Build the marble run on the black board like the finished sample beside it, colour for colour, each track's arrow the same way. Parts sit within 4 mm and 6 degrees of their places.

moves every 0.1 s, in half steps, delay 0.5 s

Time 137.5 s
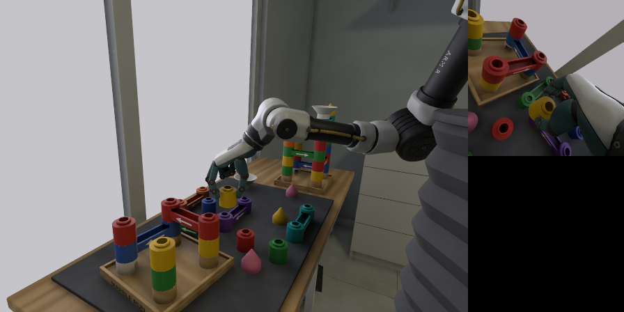C515 R492565408500600500400500509035t515522624i524572625m506572625r490541557l478541552e598526403

R400468436501494502500
R403472440501494502500
R408478444501494502500
R423482453501496502500t501513497i499495499m500493498
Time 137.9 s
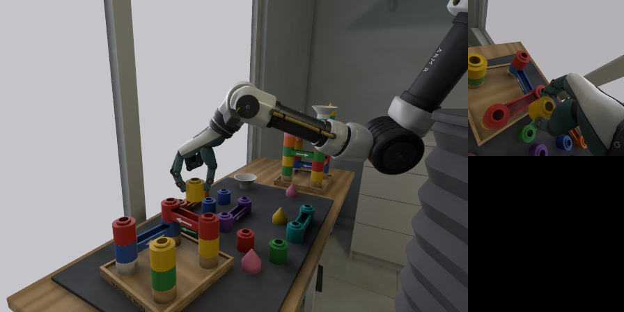C515 R473556395500600500400500504035t515522624i524572625m506572625r490543556l478542551e576528386

R445490464501496502500
R468492480
hold
R501496497
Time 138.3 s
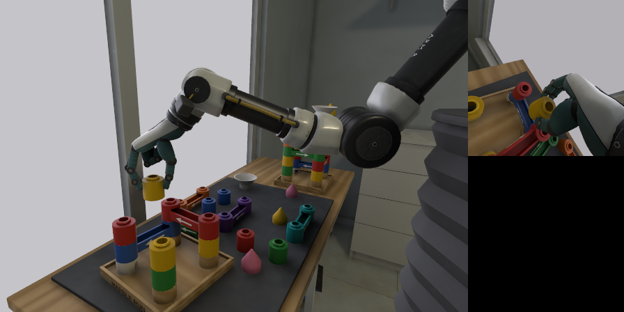C515 R453551383500600500400500500035t515522624i524572625m506572625r490543556l478542551e556522373

hold
hold
R501496497
hold
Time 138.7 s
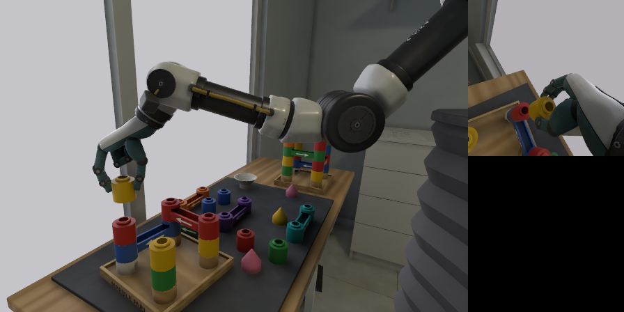C515 R443549377500600500400500497035t515522624i524572625m506572625r490543556l478542551e545514367

R503502493
R503514483
R505528478
R503534479501500502500
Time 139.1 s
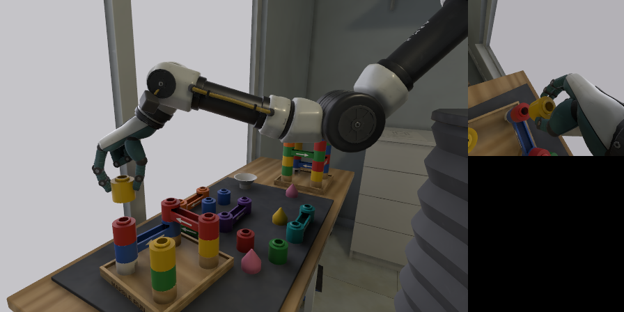C515 R443549377500600500400500497035t515522624i524572625m506572625r490543556l478542551e545513367

R503532486
R502524492
R502516496
R502510499
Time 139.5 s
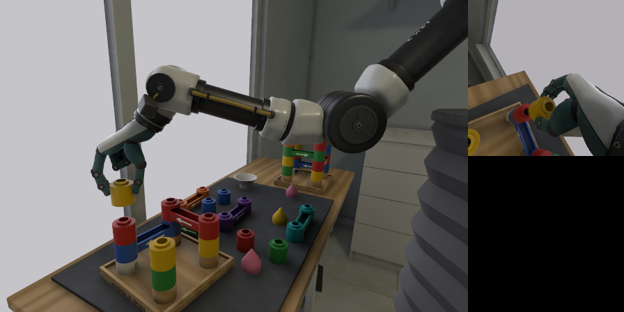C515 R443552375500600500400500497035t515522624i524572625m506572625r490543556l478542551e545514366

R502508499
R502506499
R502504499
hold
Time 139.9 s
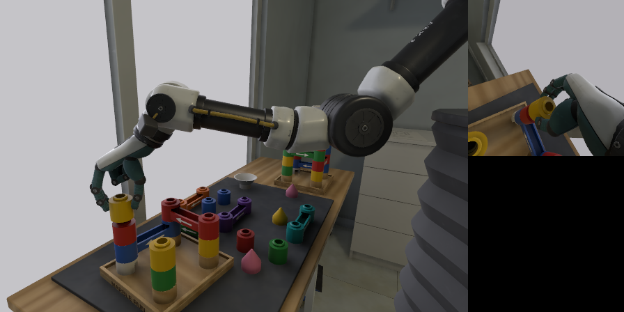C515 R443558373499600500400499497035t515522624i524572625m506572625r490543556l478542551e546515364

hold
Rt501510498i499496499m500494498
Rt500503500i500499500m500498500
Rt500499500i500501500m500501500
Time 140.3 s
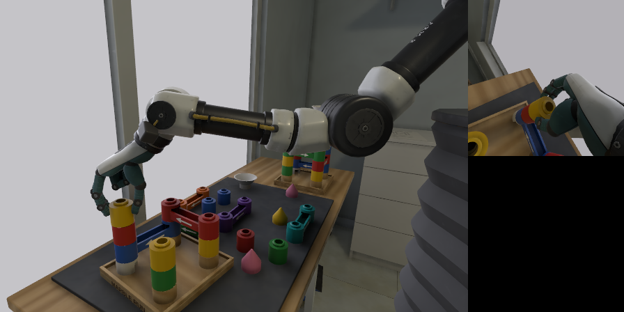C515 R443560373499600500400499497035t515522624i524572625m506572625r490543556l478542551e546515364

Rt500497500i500503500m500503500
Rt500495500i500505500m500505500
Rt500490500i500510500m500510500r500498503l500499504
Rt500492500i500508500m500508500r500498506l500499503
Rt500495500m500504500r500499504l501498506
Rr500500502l500499503
Rr500500502l500500503
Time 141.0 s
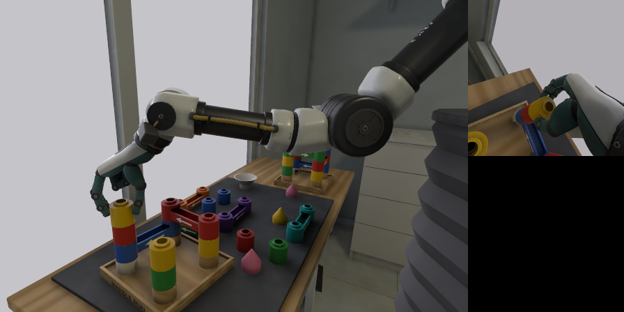C515 R443561373499600501400499497039t515520624i524573625m506574625r490543556l478542551e546515364

Rl500500502
Rr500500502
Rr500500502
Rr500500502l501500501
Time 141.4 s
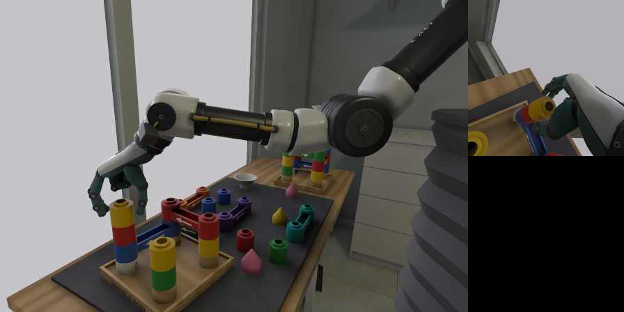C515 R443561373499600501400499497056t515511624i524582625m507583625r490541561l478540555e546515364

R503492498r500500502
R502478496
R502460499r500499501
R505446504500498500500r500499501
R514444517500496500500
R533456543500490500500
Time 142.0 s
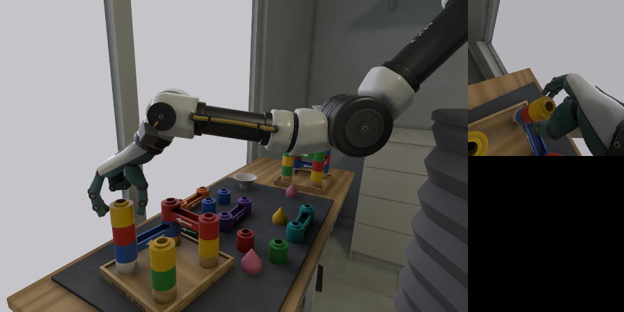C515 R443561373499600501400499497056t515511624i524583625m507582625r490541564l479539559e546515364

R554476570500484500500
R567496587499480498500
R571506592499480498500
R572514591500480500500
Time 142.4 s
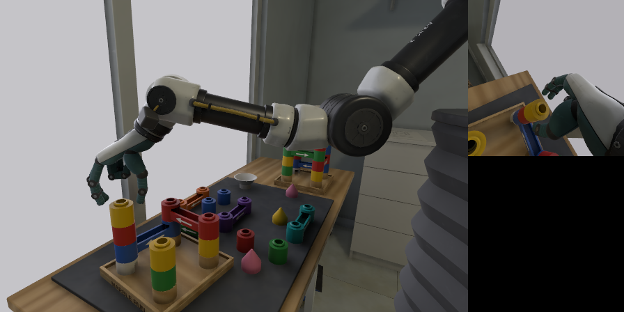C515 R443553374499600501400499496056t515511624i524583625m507582625r490540566l479539559e546515364

R572520587500480500500
R573524586500480500500
R573524586499480498500
R575528585499480498500
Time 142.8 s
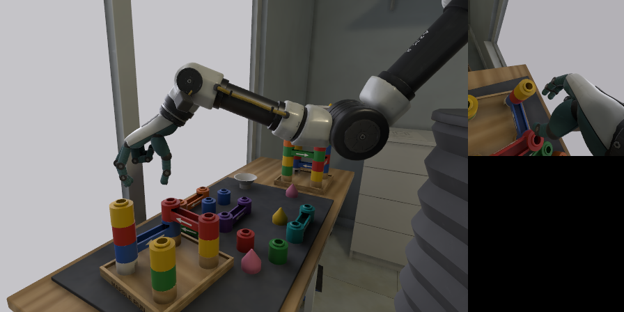C515 R453550388499600500401499486056t515511624i524583625m507582625r490540566l479539559e552519376

R575530585499478498500
R576532582500478500500
R575532580500480500500
R571532575500482500500
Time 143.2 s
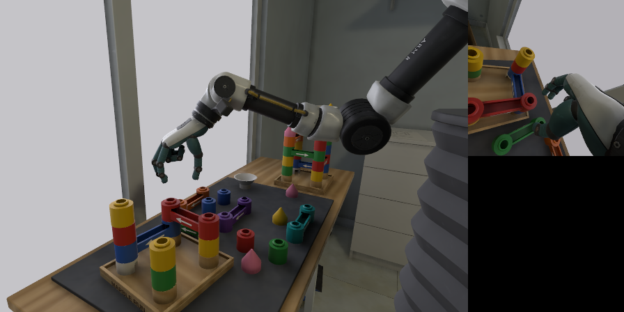C515 R467555405499600500404499472056t515511624i524583625m507582625r490540566l479539559e566521396

R564530568500484500500
R549522552500486500500
R534514533499490498500
R517504515
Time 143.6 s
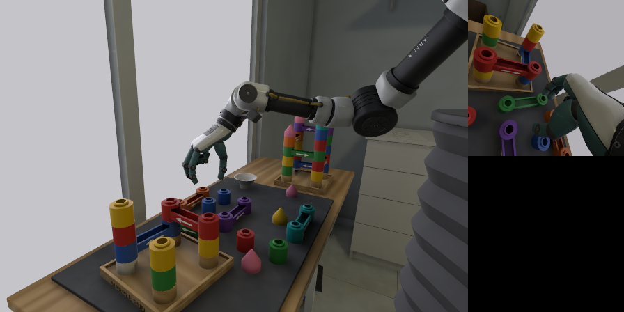C515 R482561422500600500409500458056t515511624i524583625m507582625r490540566l479539559e580514416

hold
R501498497
hold
hold
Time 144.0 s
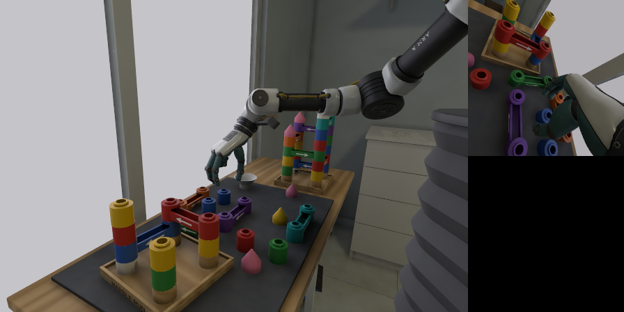C515 R494567435499600500414499449056t515511624i524583625m507582625r490540566l479539559e589506428

B499499502
B495496510
B490491520
B485485532
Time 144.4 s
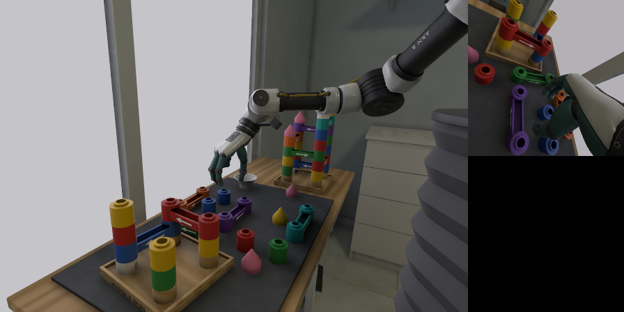C515 R495568437500600500415500448056t515511624i524583625m507582625r490540566l479539559e590504430

B481480541
B476475550
B473472556
B471470561
